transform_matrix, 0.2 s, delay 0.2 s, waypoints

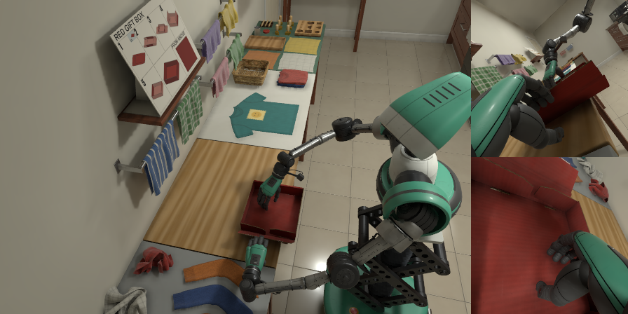R 540 -20 17, 1 0 -100, 52 85 0, 47, tips 16 22 123, 21 86 125, 4 81 125, -12 85 122, -27 87 109. L 521 255 56, 1 -70 -71, 0 71 -70, 44, tips 15 -17 125, 21 -76 125, 4 -76 125, -12 -76 122, -27 -78 109. Base. Camera 360 1026 1303, 22 -70 -68, -96 -26 -6
right matrix: -0.852 0.523 0.007 0.540 0.523 0.852 0.001 -0.020 -0.006 0.005 -1.000 0.017; gripper: 0.047; thumb: 0.016 0.022 0.123; index: 0.021 0.086 0.125; middle: 0.004 0.081 0.125; ring: -0.012 0.085 0.122; little: -0.027 0.087 0.109
left matrix: -1.000 -0.004 0.011 0.521 -0.011 0.712 -0.702 0.255 -0.004 -0.702 -0.712 0.056; gripper: 0.044; thumb: 0.015 -0.017 0.125; index: 0.021 -0.076 0.125; middle: 0.004 -0.076 0.125; ring: -0.012 -0.076 0.122; little: -0.027 -0.078 0.109
base: 0.000 0.000 0.000

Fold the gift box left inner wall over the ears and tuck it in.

right matrix: -0.854 0.520 -0.011 0.537 0.520 0.854 -0.019 -0.026 -0.001 -0.022 -1.000 -0.002; gripper: 0.058; thumb: 0.015 0.010 0.125; index: 0.021 0.082 0.125; middle: 0.004 0.083 0.125
left matrix: -1.000 -0.009 0.000 0.522 -0.006 0.711 -0.703 0.231 0.006 -0.703 -0.711 0.062; thumb: 0.015 -0.018 0.125; index: 0.021 -0.076 0.126; middle: 0.004 -0.075 0.125
base: 0.000 0.000 -0.001
